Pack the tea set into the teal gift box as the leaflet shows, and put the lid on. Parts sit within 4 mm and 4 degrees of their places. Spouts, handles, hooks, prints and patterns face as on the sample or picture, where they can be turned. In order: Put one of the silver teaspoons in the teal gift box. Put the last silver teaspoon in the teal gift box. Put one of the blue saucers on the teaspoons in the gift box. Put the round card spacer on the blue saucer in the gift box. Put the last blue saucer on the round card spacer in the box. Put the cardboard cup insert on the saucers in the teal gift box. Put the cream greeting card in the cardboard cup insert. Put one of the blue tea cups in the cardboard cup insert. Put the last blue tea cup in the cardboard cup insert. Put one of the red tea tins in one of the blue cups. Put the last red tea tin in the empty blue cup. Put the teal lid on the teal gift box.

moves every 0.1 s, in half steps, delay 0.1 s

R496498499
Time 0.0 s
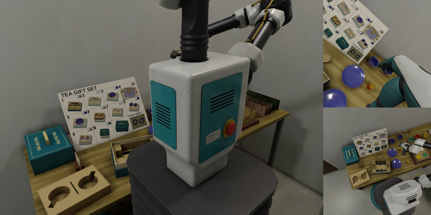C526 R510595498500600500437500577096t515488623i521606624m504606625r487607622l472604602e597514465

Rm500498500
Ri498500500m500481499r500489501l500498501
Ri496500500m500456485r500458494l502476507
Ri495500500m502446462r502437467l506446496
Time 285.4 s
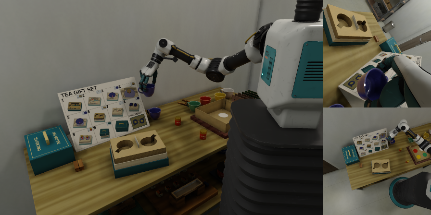C526 R473611535483598512445501417068t515506624i524588625m506590625r490542556l478542551e562585521

R466498386500468500500
R468498387500468500500
R473500386498468499500
R475504385498470499500
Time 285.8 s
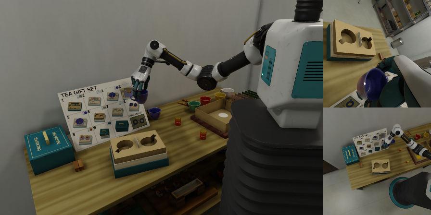C526 R466611512480598508466501406068t515506624i524588625m506590625r490542556l478542551e550590506

R476508387500470500500
R476508387499470502500
R476512387499470502500
R479518386500470500500
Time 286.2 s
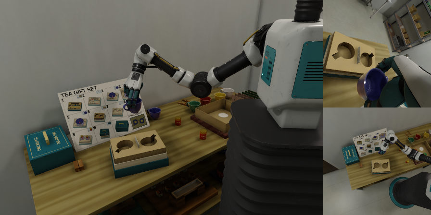C526 R460613489479598503487500401068t515506624i524588625m506590625r490542556l478542551e540593490

R480526388500470500500
R481532393500470500500
R483540408500472500500
R488546426500476500500
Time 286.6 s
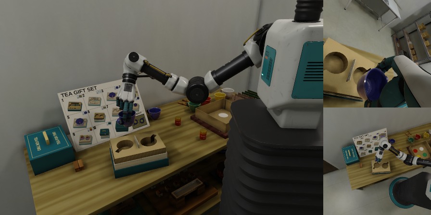C526 R455619466479598498509500400068t515506624i524588625m506590625r490542556l478542551e533592472

R494550450500480500500
R498548470499484502500
R501528488501490502500
hold
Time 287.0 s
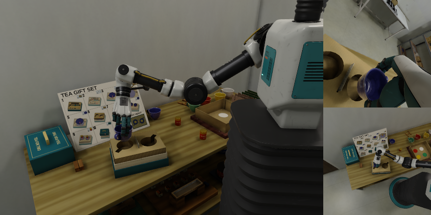C526 R453629455480598495524500403068t515506624i524588625m506590625r490542556l478542551e530589464

hold
R502496499500500500500
hold
hold
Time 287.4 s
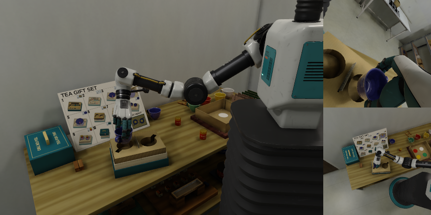C526 R453631454480598495526500403068t515506624i524588625m506590625r490542556l478542551e530589464

R501518498
R501540498
R501550498
R501540498500500500500
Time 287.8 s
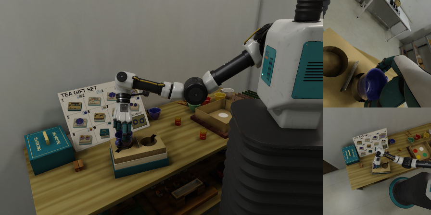C526 R453637454480598495526500403068t515506624i524588625m506590625r490542556l478542551e530589464

R502530499
R502522499
R502512499
hold
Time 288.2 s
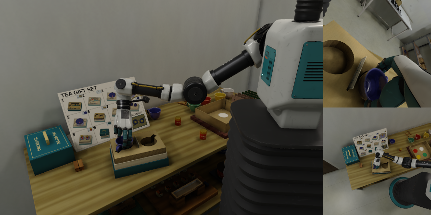C526 R452644455480598495526500403068t515506624i524588625m506590625r490542556l478542551e529588464

hold
Rt501515499i499492500m500491499
Rt500505500i500497500m500497500
Rt500499500i500501500m500501500
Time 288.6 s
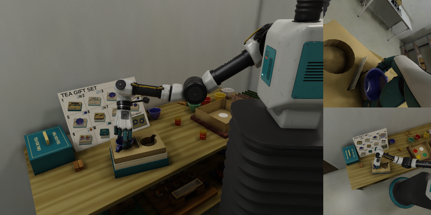C526 R453644455480598495526500403068t516506624i523588625m506590625r490542556l478542551e529588464

Rt500497500i500503500m500503500
Rt500496500i500505500m500505500
Rt500487500i500510501m500513500r500500503l500498504
Rt500489500i500510500m500509500r500499504l500499503
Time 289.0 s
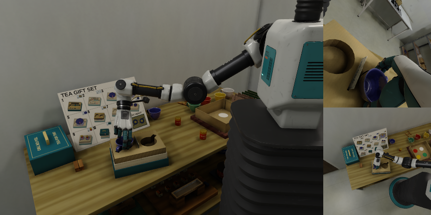C526 R452644455480598495526500403078t515501624i524593626m506594625r490542556l478542551e529588464

Ri500505499r500498507l501498506
Rt499500500r500500504l501500503
Rt500501500m500499500r500500503l500500503
Rr500500502l500500502
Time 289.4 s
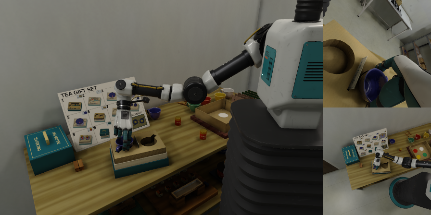C526 R453644455480598495526500403093t515492624i523597627m506602625r490541563l479540557e529588464

R502494499
R502492499r500500502
R503482497r500500502l500500501
R503472497r500499501
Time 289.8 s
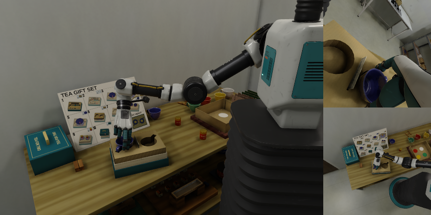C526 R452643455480598495526500403091t515493624i523597627m506601625r490541565l478540558e529588464

R503462497r500499501
R502458499l501499501
R502468499
hold
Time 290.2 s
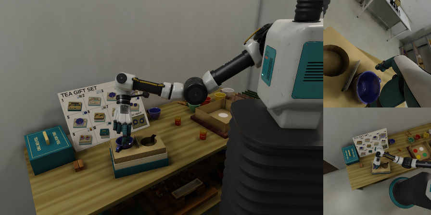C526 R453636455480598495526500403091t515493624i523597627m506601625r490540566l479539560e530589464

hold
hold
hold
R486474519501506504500t500499500i500505499m500501500
R473450544499514510500
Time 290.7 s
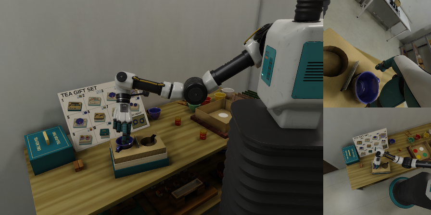C526 R453635455480598495526500403091t515493624i523597627m506601625r490540566l479539560e529589464

R462434568499520516500
R461438576497524518500
R462436581497524518500
R466436582499524516500
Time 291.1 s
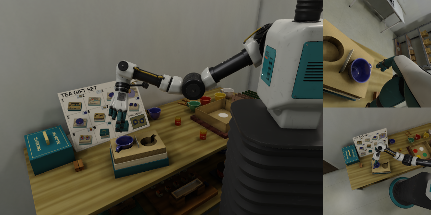C526 R445625467470595497513501401095t515492624i523602626m506602625r490540566l479539560e528586472

R470432583499522516500
R478432585497522516500
R485430587497522516500
R492430587498522514500
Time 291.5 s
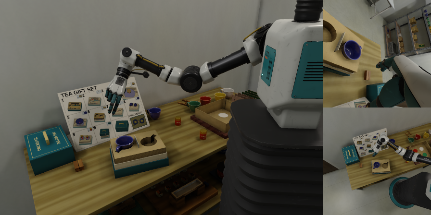C526 R438612485460591502497500400095t515492624i523602626m506602625r490540566l479539560e528581483

R495430588498522514500
R501430590499522512500
R510432588499522512500
R515432585499520510500
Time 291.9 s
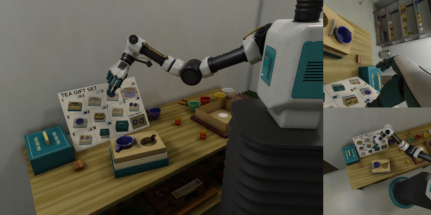C526 R436598504452587507481498402095t515492624i523602626m506602625r490540566l479539560e530577494

R523434588498520508500
R528434589498520508500
R537440588498520506500
R546444586497520503500
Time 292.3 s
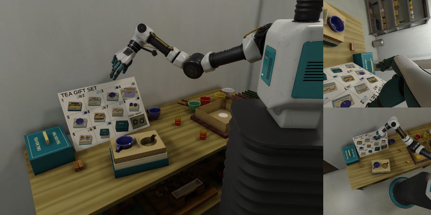C526 R440585522448585513468495406095t515492624i523602626m506602625r490540566l479539560e535573505

R553448584498520499500
R560454582497520497500
R567464580498522493500
R576474576497522489500
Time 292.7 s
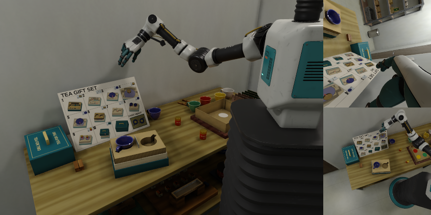C526 R450575541450585519454493411095t515492624i523602626m506602625r490540566l479539560e543569516

R581488571496524484500
R583500566493524479500
R578520556493524475500
R571534543493526475500
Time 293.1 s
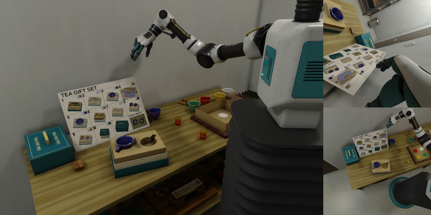C526 R467573556463590523440496420095t515492624i523602626m506602625r490540566l479539560e554567526

R560550532491526474500
R549562525488526476500
R537578517488528478500
R524590509487528480500
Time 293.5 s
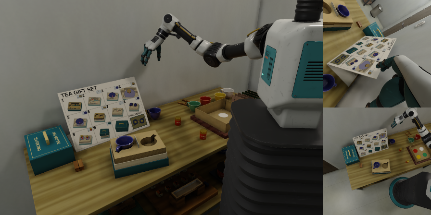C526 R480584564484596521426502433095t515492624i523602626m506602625r490540566l479539560e562568531

R514600502486530483500
R505608497487530488500
R500610494488528492500
R495608488489526495500
